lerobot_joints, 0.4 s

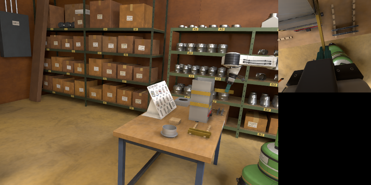R joints 37 92 98 116 -76 -82 -91, 322 -417 256, 9 -19 -98, -90 -43 0, 6. Torso joints 468. Base. Camera 1964 495 604, -59 -78 -22, -80 60 4
{"j1.pos": 37.3, "j2.pos": 92.3, "j3.pos": 98.3, "j4.pos": 116.4, "j5.pos": -76.2, "j6.pos": -81.6, "j7.pos": -91.1, "grip.pos": 7, "t1.pos": 468.1, "forward.pos": 0.0, "left.pos": 0.0, "turn_left.pos": 0.0}

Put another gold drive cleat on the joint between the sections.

{"j1.pos": 37.2, "j2.pos": 92.2, "j3.pos": 98.1, "j4.pos": 114.9, "j5.pos": -76.4, "j6.pos": -81.3, "j7.pos": -89.4, "grip.pos": 0, "t1.pos": 468.1, "forward.pos": -0.1, "left.pos": 0.0, "turn_left.pos": 0.0}
